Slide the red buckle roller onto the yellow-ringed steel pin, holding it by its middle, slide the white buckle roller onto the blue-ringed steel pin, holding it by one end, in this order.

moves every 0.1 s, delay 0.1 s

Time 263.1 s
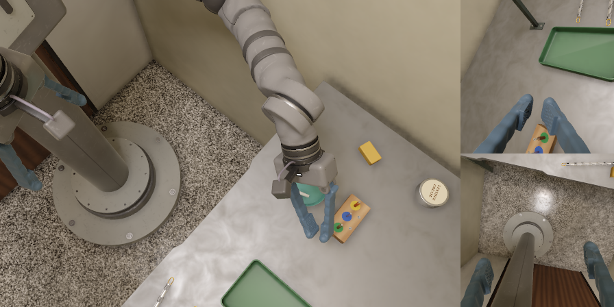C572 R433644301500600500466500406124e393598230 L538698272526570433430561537013e494672393

L474517497524529469500e514461493
L480521505525529470500e513460495
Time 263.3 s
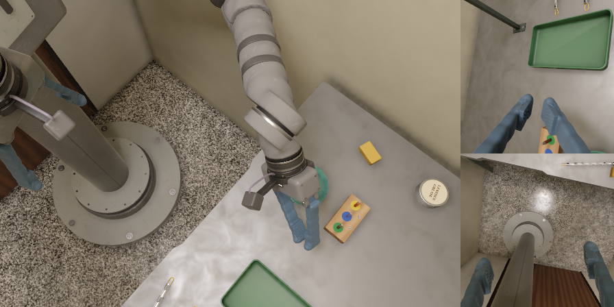C572 R433644301500600500466500406124e393598230 L532700270528573438450566556013e497666392

L487524513526527471500e512460496
L494527520526526472500e511460497
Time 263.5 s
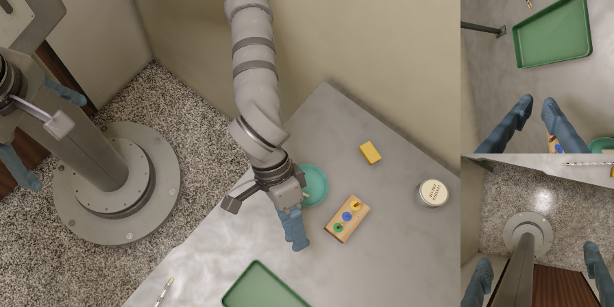C572 R433644301500600500466500406124e393598230 L529703271532576444472564572013e499660391

L501527527526524474500e509461499
L507526533525522477500e508463501
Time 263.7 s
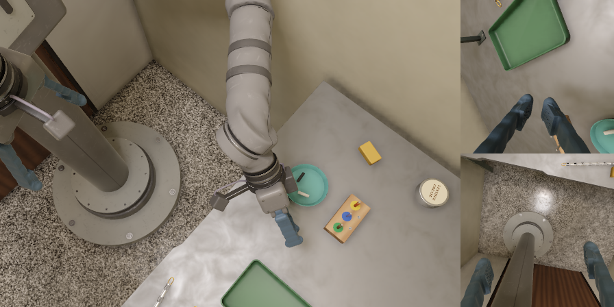C572 R433644301500600500466500406124e393598230 L528708275537578450494556583013e501653390

L512524537524519479500e506465502
L515521539523517481500e505468502
